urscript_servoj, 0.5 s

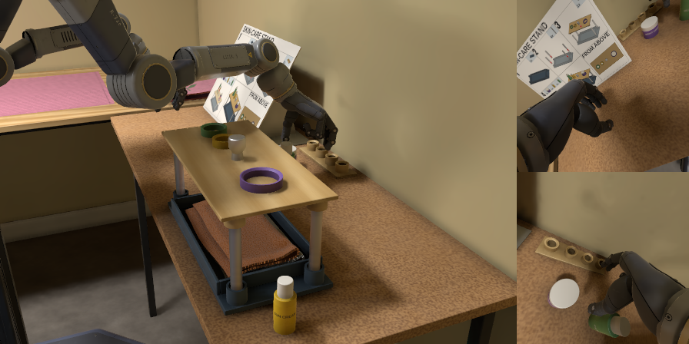R joints -14 35 -16 51 -19 -58 50, 617 -54 79, 0 0 -100, 97 -26 0, 82, tips 15 -2 124, 24 95 126, 7 95 126, -10 40 66, -21 39 59. L joints 10 -19 9 114 16 -60 -22, 362 261 111, 0 0 -100, -100 1 0, 34, tips 15 -22 125, 21 -71 125, 4 -72 125, -13 -72 122, -28 -74 109. Torso joints 711. Base. Camera 101 -1065 521, 33 85 -41, 93 -37 -1
servoj([-0.2470, 0.6134, -0.2775, 0.8828, -0.3230, -1.0168, 0.8813]) # right
rq_move(37) # right
set_thumb([0.015, -0.002, 0.124]) # right
set_index([0.024, 0.095, 0.126]) # right
set_middle([0.007, 0.095, 0.126]) # right
set_ring([-0.010, 0.040, 0.066]) # right
set_little([-0.021, 0.039, 0.059]) # right
servoj([0.1810, -0.3378, 0.1494, 1.9868, 0.2787, -1.0457, -0.3807]) # left
rq_move(164) # left
set_thumb([0.015, -0.022, 0.125]) # left
set_index([0.021, -0.071, 0.125]) # left
set_middle([0.004, -0.072, 0.125]) # left
set_ring([-0.013, -0.072, 0.122]) # left
set_little([-0.028, -0.074, 0.109]) # left
set_torso([0.711])
set_base([0.000, 0.000, 0.0000])

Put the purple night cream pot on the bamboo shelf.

servoj([-0.2548, 0.5718, -0.2972, 0.9639, -0.3459, -1.0080, 0.8690]) # right
rq_move(36) # right
set_thumb([0.015, -0.002, 0.125]) # right
set_index([0.024, 0.096, 0.126]) # right
set_ring([-0.010, 0.040, 0.065]) # right
set_index([0.021, -0.071, 0.126]) # left
set_middle([0.004, -0.072, 0.126]) # left
set_base([0.000, 0.000, 0.0002])
